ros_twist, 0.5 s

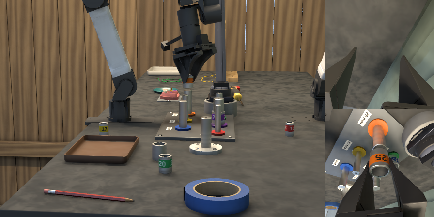R 49 -101 119, 18 18 -97, -70 71 0, 31. L 397 296 112, -1 -1 -100, -3 100 -1, 75. Camera 1617 -162 349, -98 -1 -20, -1 100 0

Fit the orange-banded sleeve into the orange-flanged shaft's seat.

right_twist: {linear: {x: -0.008, y: 0.000, z: -0.017}, angular: {x: 0.00, y: 0.00, z: 0.00}}
right_gripper: {position: 0.021}
left_twist: {linear: {x: 0.000, y: 0.000, z: 0.000}, angular: {x: 0.00, y: 0.00, z: 0.00}}
left_gripper: {position: 0.075}
